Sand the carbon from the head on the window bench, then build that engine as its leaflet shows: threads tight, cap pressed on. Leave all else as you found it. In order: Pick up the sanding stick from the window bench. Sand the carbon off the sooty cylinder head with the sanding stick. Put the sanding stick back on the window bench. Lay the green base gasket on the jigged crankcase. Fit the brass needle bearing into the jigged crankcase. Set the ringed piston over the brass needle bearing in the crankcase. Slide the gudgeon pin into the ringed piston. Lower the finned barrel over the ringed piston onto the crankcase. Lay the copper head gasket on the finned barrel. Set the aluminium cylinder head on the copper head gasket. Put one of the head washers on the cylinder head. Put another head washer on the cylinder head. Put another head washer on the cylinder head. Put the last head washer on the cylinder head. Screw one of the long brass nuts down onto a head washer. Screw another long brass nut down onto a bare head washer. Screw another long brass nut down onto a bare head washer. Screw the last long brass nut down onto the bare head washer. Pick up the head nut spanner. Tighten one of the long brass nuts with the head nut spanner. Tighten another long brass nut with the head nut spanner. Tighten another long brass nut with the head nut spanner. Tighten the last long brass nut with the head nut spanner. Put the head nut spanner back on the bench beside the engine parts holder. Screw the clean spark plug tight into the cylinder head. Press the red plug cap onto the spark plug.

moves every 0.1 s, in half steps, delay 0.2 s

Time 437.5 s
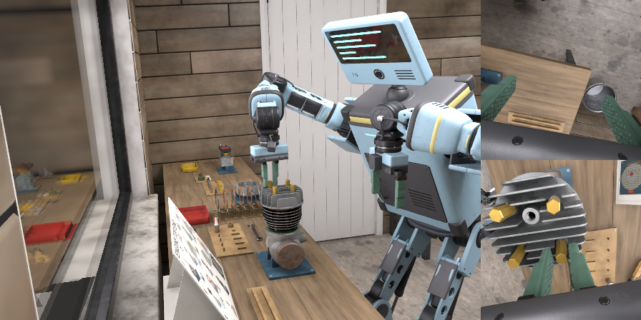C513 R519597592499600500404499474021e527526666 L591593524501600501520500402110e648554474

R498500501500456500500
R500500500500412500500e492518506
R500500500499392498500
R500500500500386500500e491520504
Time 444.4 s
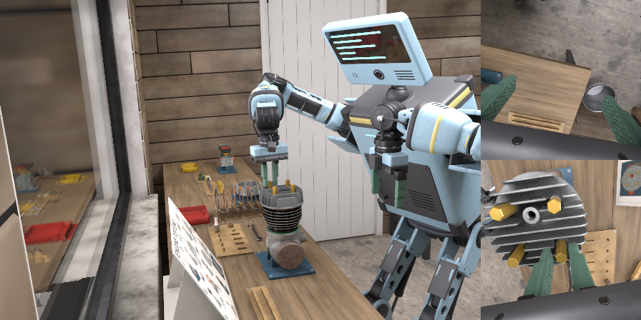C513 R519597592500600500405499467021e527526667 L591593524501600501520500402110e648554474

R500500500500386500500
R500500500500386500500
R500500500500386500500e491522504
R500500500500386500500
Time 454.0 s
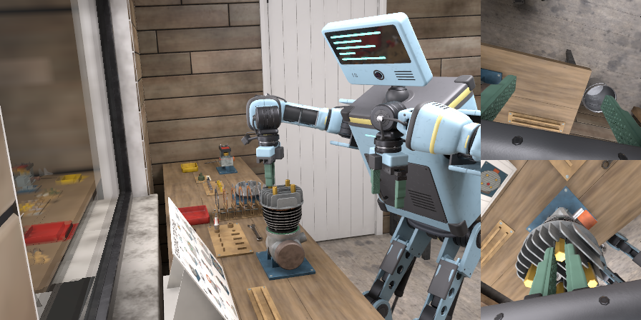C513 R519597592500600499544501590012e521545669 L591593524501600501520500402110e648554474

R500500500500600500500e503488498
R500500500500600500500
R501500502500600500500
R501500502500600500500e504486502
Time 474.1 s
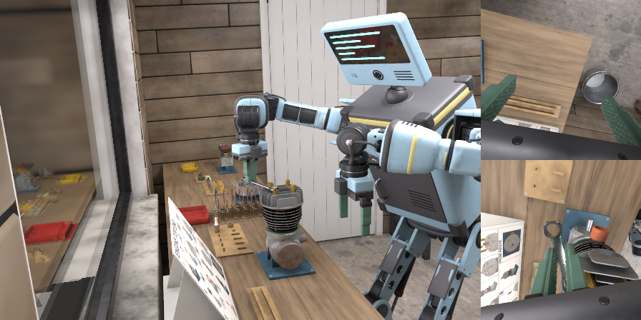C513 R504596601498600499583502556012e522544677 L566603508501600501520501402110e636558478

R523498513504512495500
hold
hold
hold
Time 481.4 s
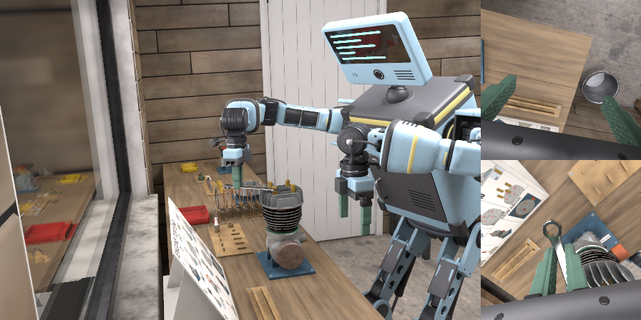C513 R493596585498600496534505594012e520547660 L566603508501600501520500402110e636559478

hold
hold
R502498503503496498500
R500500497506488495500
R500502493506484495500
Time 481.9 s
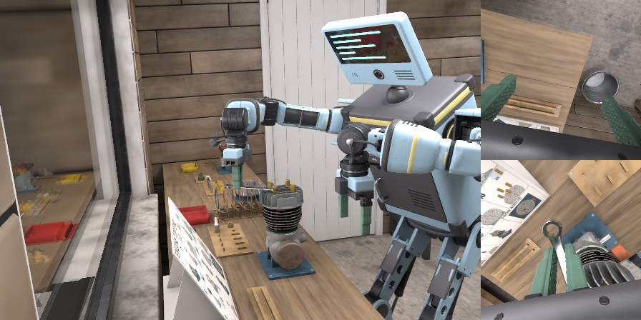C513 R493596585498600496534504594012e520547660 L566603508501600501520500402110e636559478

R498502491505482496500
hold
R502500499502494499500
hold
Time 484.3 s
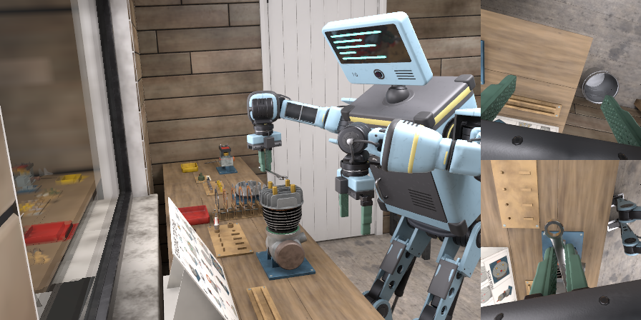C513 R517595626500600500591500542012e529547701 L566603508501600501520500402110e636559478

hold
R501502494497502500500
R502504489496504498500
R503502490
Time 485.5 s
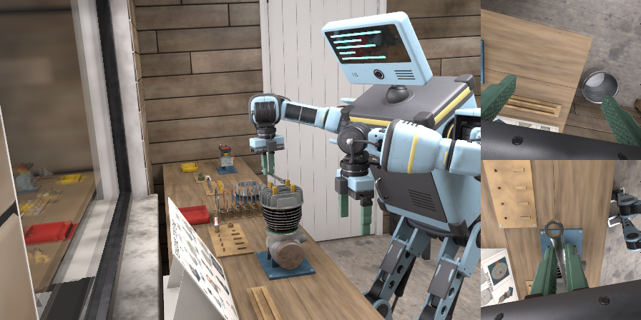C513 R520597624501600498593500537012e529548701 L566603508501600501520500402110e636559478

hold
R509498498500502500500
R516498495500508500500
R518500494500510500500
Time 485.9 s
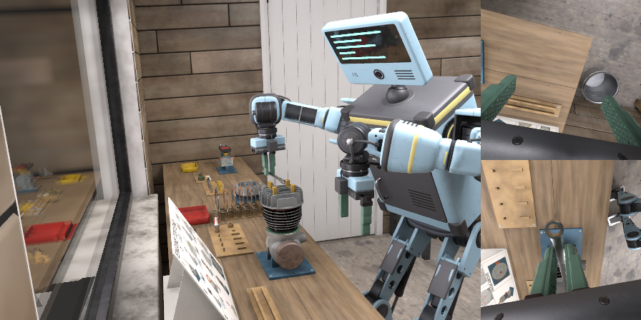C513 R521597624501600498593500536012e529548701 L566603508501600501520500402110e636559478

R519500495499512498500
R531498501500526497500e504492505
R546498508502544499500e506488505
R556498505502552499500e505488504
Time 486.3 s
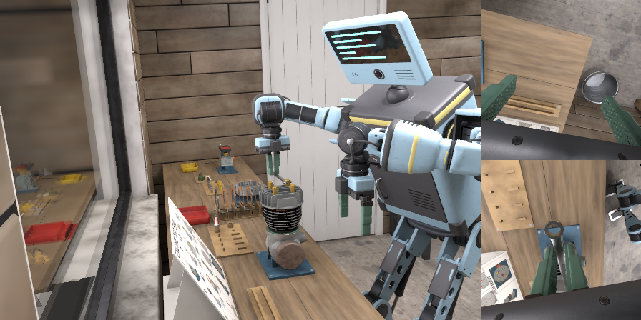C513 R525597623501600498597500526012e529548701 L566603508501600501520500402110e636559478

R560498500500554497500e503488500
R558498494500552497500
R557498486500552497500
R558498481500552497500
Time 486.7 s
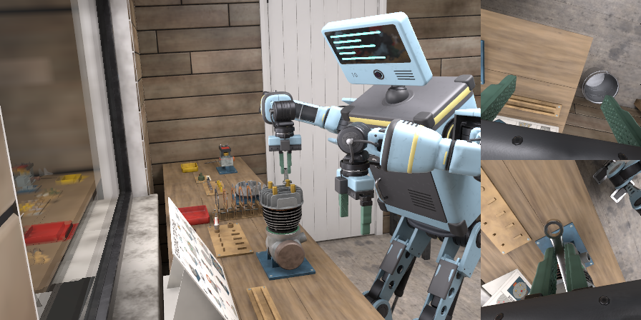C513 R536597624499600498599501487012e530545702 L566603508501600501520500402110e636559478

R556498475500552497500
R554498469499552496500e492470456
R552498463499552496500
R547498456498554497500
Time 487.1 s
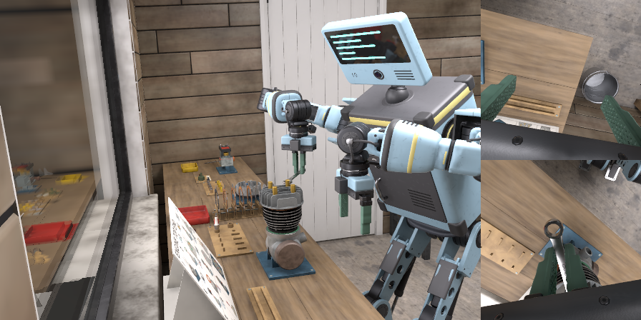C513 R547597621499600500586501449012e528541696 L566603508501600500520500402110e636559478

R544498452498552497500
R540498447498552497500
R535498443498554497500e499468433
R528498438496554498500e503468432
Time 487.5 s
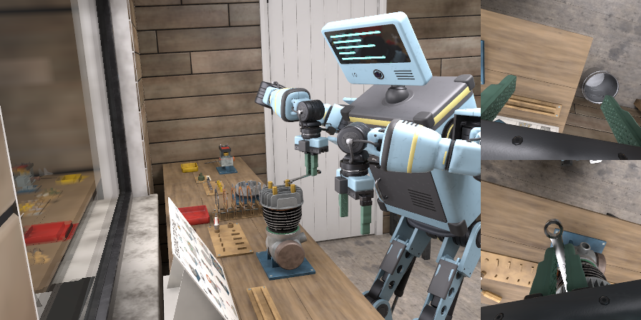C513 R556597613499600500559501419012e527534684 L566603508501600500520500402110e636559478

R524498436496554498500e505472434
R517498434496552498500
R511498432496554498500
R504498429494554499500
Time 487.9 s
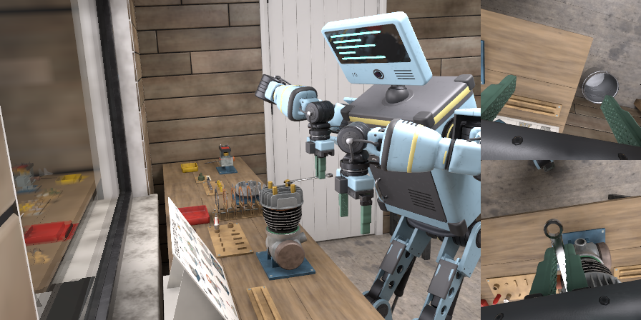C513 R562597602499600501522501402012e527527670 L566603509501600500520500402110e636559478

R498498428494554499500
R493498428494556499500e514484449
R484498427493556500500
R478498429493556500500
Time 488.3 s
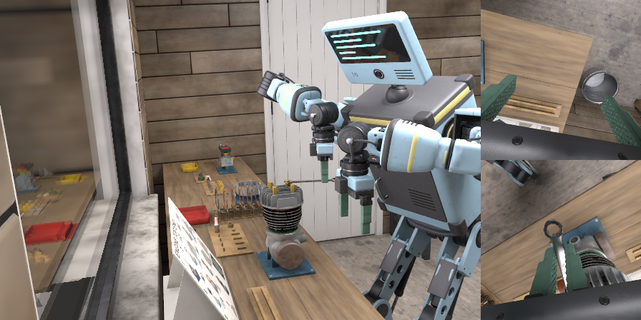C513 R562597591500600502482502402012e529524657 L566603509501600500520500402110e636559478

R473498432494554502500
R478498451494534502500
hold
hold
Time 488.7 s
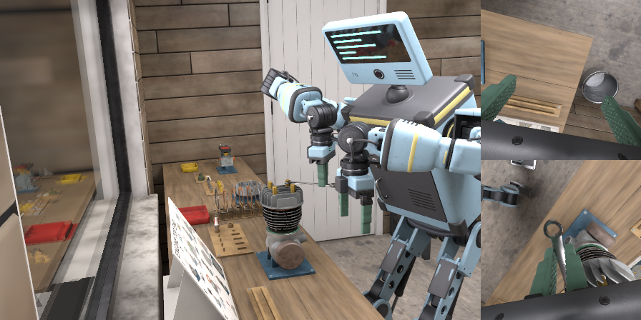C513 R559597581501600503448503415012e531522648 L566603509501600500520500402110e636559478

hold
R490498477492506503500
R488498474492510503500
R485498471494514502500
R484498469494516502500
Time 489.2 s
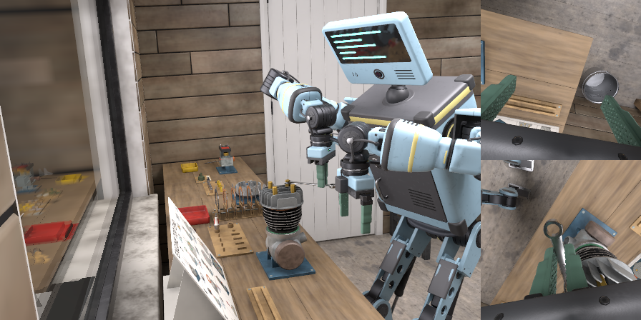C513 R559597580501600502446502416012e531522647 L567603509501600500520500402110e636559478

R484498469494516502500
R484498469494516502500
R483498471494514502500
R485498474492512503500
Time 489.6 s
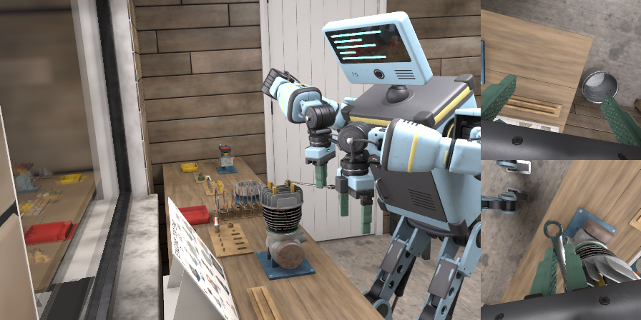C513 R557597578501600502439502421012e532522646 L567603509501600500520500402110e636559478

hold
hold
R500498493494490502500e503492508
R510498503493476500500
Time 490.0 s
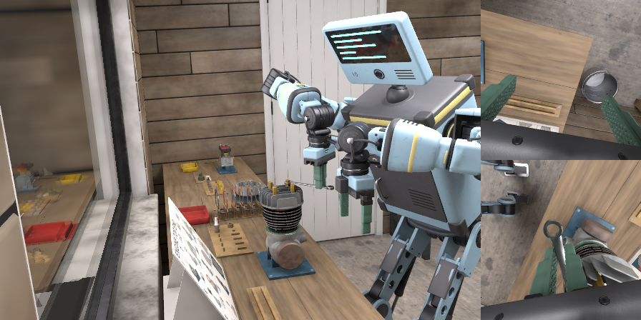C513 R557597577501600502435502424012e532522645 L567603509501600500520500402110e636559478

R511498504496478501500
R503498500
hold
hold
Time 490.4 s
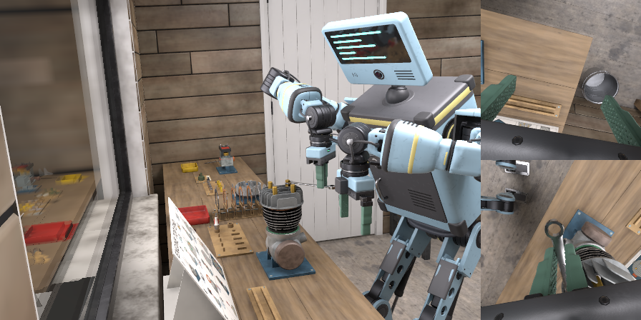C513 R558597578500600500443500418012e532522647 L566603508501600501520500402110e636559477

R513498490
R529498488498492501500
R533498500498482501500
R530498520497470500500
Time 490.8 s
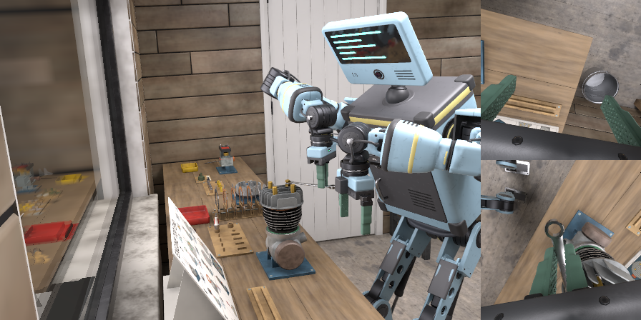C513 R559597578500600500443500418012e532521647 L566603508501600501520500402110e636559478

R526500553499450498500
R522500581500430500500e484506562
R512498599500420500500
R500498603501416502500
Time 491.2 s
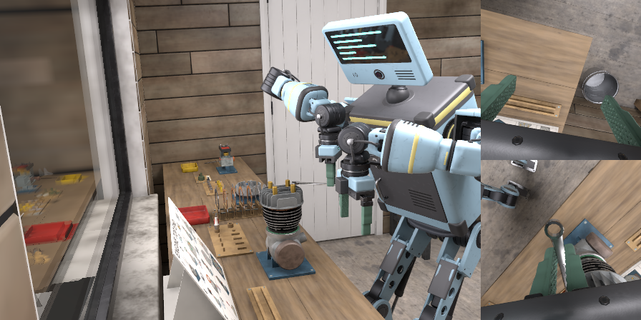C513 R566597583500600499465499406012e531522649 L566603508501600501520501402110e636559478

R482500595501422502500
R471500585500430500500
R473500566502444499500
R478500547501460502500e505520556
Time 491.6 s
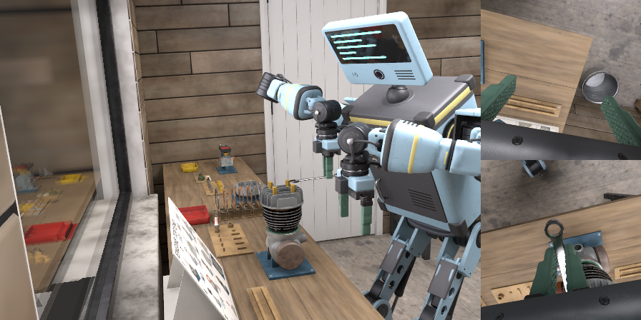C513 R566597604500600498525498403012e527527670 L566603508501600501520500402110e636559478

R488500524501478502500
hold
hold
hold
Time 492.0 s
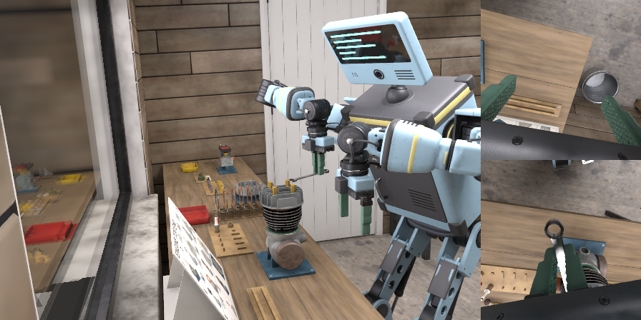C513 R562597615500600499554499416012e527533684 L566603508501600501520500402110e636559478

hold
hold
R494502495500504503500
R488504491499506506500
R491504492
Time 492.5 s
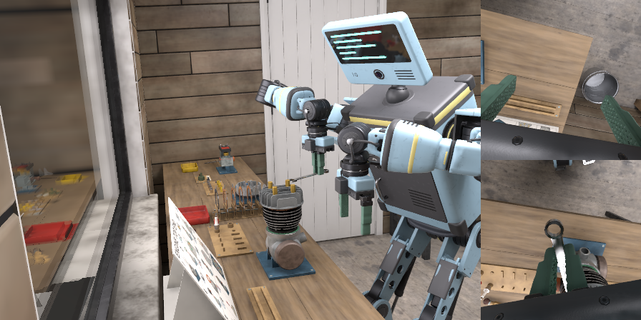C513 R562597615500600499554499416012e527533684 L566603508501600501520500402110e636559478

R495502494
R498500494500502500500
R501500492
R502500489498506501500
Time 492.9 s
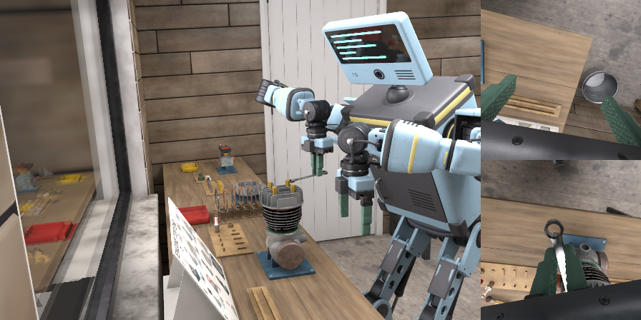C513 R560598613498600499552500415012e527532682 L566603508501600501520500402110e636559478

R500500487498506501500
R501500492500504500500
hold
hold
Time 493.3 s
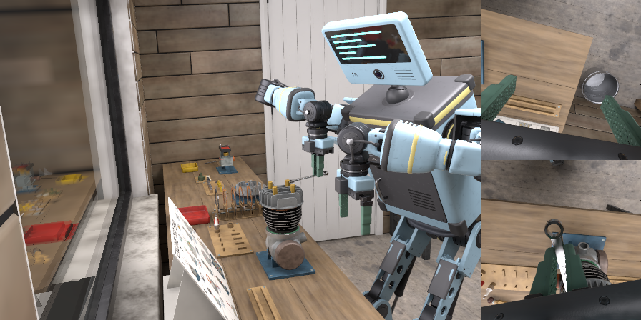C513 R560598611498600499548500413012e526532680 L566603508501600501520500402110e636559478

hold
R500498493500502500500
R499498486500508500500
R497500482500510500500
R497500482500510500500
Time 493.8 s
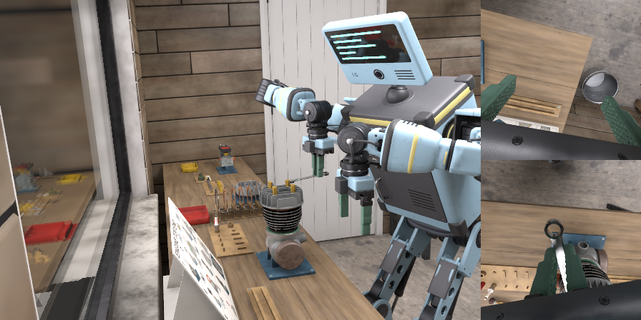C513 R560597611498600499547500412012e526531679 L566603508501600501520500402110e636559478

R503500480499516498500
R509500478499522498500
R505500484498516501500
hold
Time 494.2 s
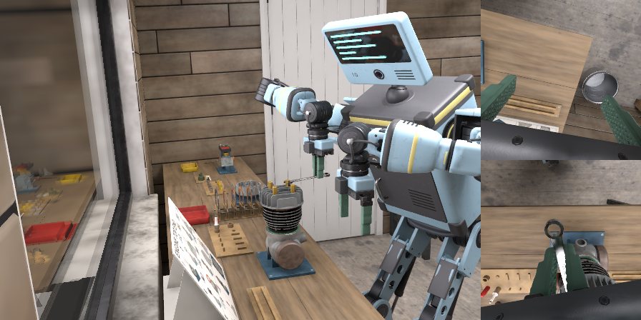C513 R560597607498600499538500407012e526530674 L566603508501600501520500402110e636559478

hold
R505498484
R507498480496510498500
R509498476495514496500
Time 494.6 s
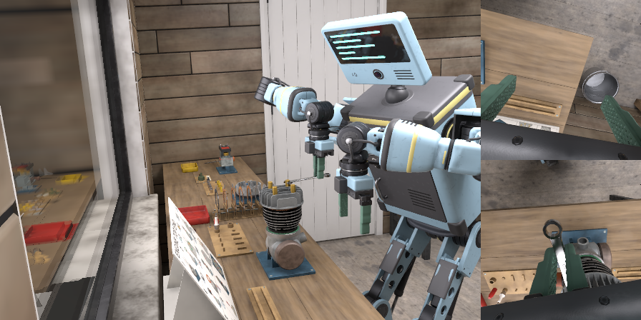C513 R560598607497600501533502406012e526529672 L566603509501600500520500402110e636559478

R509498473495516496500e503490488
R508498471496516498500
R508498471494516499500
R508498471493516498500
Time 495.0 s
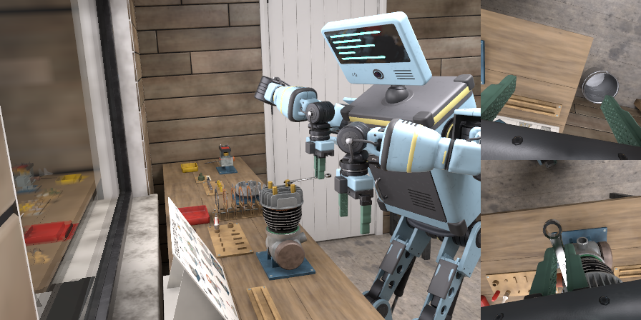C513 R561598605497600501528502404012e527528670 L566603509501600500520500402110e636559478

R507498470493518498500
R507498470493518498500
R505498471493516498500
R506498468493516498500
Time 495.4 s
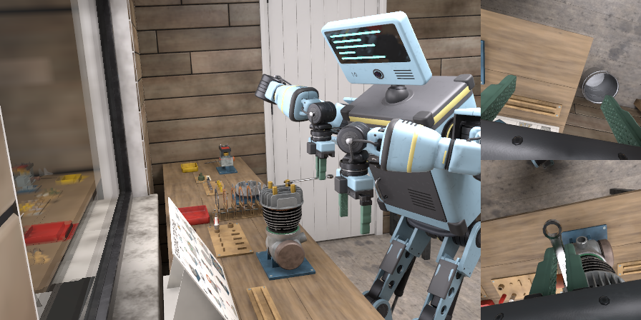C513 R561598603497600502520503402012e527527667 L566603509501600500520500402110e636559478

R505498464492518499500
R502500493500498500500
hold
hold
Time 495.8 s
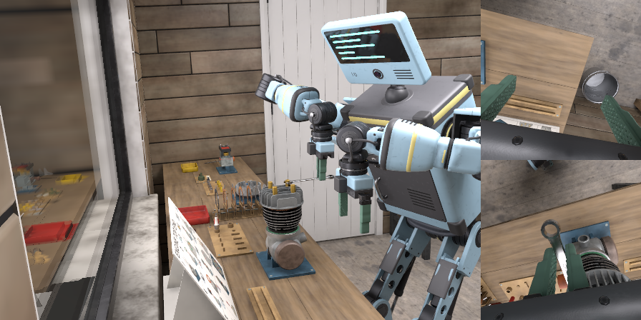C513 R562598602497600504512504401014e527526665 L566603509501600500520500402110e636559478

hold
hold
hold
R500498497494496499500
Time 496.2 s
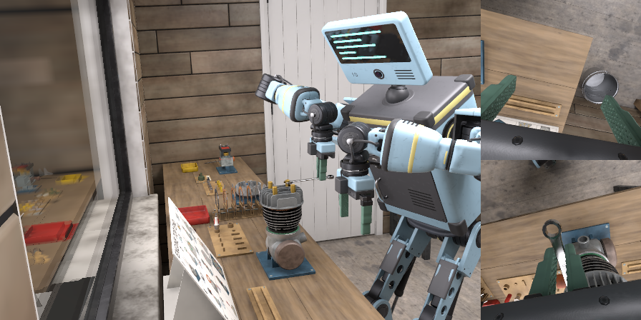C513 R562598602497600505517505402013e527527665 L566603508501600500520500402110e636559478

R498496501492488499500
R496496505492484499500
R496496508492482499500
R496498505
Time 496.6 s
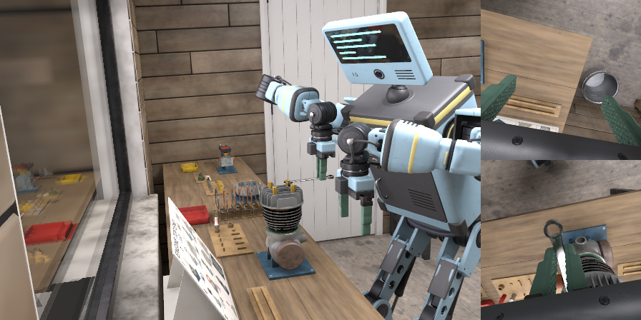C513 R562598603497600502522502403012e527528668 L566603508501600501520500402110e636559478

R498498501498494501500
hold
hold
R513500507
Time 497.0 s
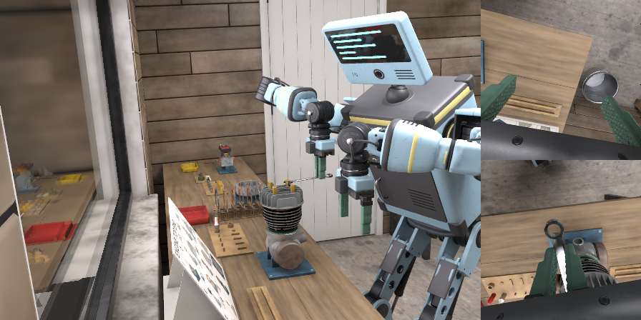C513 R561597604498600498529499404012e526529672 L566603508501600501520500402110e636559478

R525496516
R525484516
R514472509500494500500
R492464499502476499500
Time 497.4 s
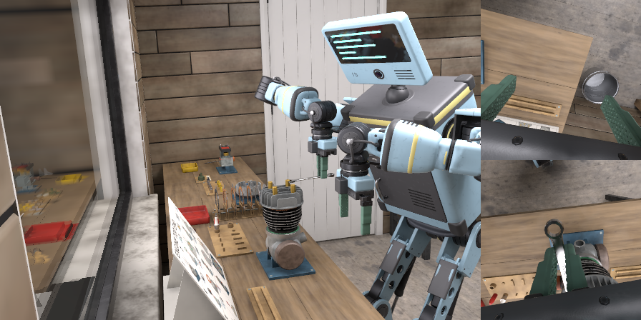C513 R564597606498600498530499404012e527529672 L566603508501600501520500402110e636559478

R466460485502454499500
R446466476501432502500
R435476471501418502500
R430482468501412502500
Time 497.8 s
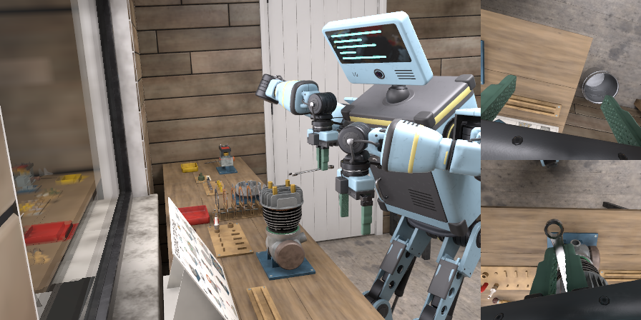C513 R562590606498600498547499412012e527528674 L566603508501600501520500402110e636559478

R427486467501410502500
R427488467502410503500e490522480
R429492466501410502500e491518479
R429494466501410502500e492518476
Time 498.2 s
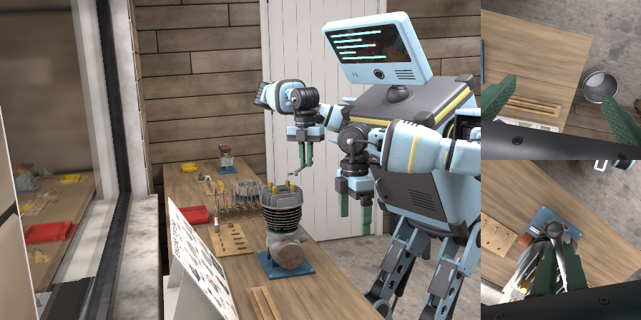C513 R547585599499600499591500459012e524535673 L566603508501600501520500402110e636559478

R426498466500408503500e491524474
R426500466498408501500e492522473
R427500467500410500500e494518469
R430502468501412502500e495518464
